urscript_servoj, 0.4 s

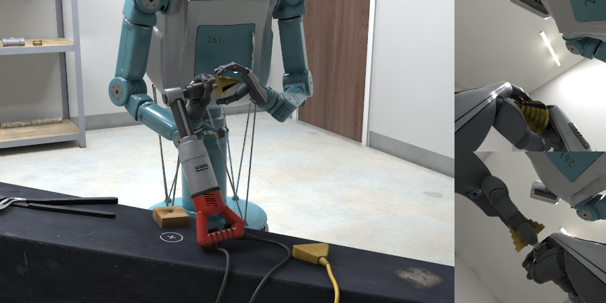R joints -1 11 -21 93 14 82 -27, 431 -177 815, 90 -6 43, -43 7 90, 0, tips 15 52 118, 22 54 124, 5 38 117. L joints 22 9 -43 94 -40 46 77, 384 -125 796, -2 -99 -13, -24 13 -96, 75, tips 15 -2 124, 22 -91 125, 4 -92 125. Torso joints 142. Camera 1962 -900 1101, -86 43 -27, 45 89 0
servoj([-0.0093, 0.1834, -0.3706, 1.6305, 0.2365, 1.4225, -0.4764]) # right
rq_move(255) # right
set_thumb([0.015, 0.052, 0.118]) # right
set_index([0.022, 0.054, 0.124]) # right
set_middle([0.005, 0.038, 0.117]) # right
servoj([0.3777, 0.1595, -0.7490, 1.6425, -0.7004, 0.7997, 1.3364]) # left
rq_move(56) # left
set_thumb([0.015, -0.002, 0.124]) # left
set_index([0.022, -0.091, 0.125]) # left
set_middle([0.004, -0.092, 0.125]) # left
set_torso([0.142])

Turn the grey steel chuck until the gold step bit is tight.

servoj([-0.0283, 0.1857, -0.3671, 1.6664, 0.2412, 1.3773, -0.4900]) # right
set_thumb([0.023, 0.089, 0.090]) # right
set_index([0.019, 0.022, 0.103]) # right
set_middle([0.005, 0.035, 0.115]) # right
servoj([0.2895, 0.2630, -0.8726, 1.8890, -0.6244, 0.2570, 1.7076]) # left
rq_move(57) # left
set_thumb([0.015, -0.001, 0.124]) # left
set_index([0.021, -0.092, 0.125]) # left
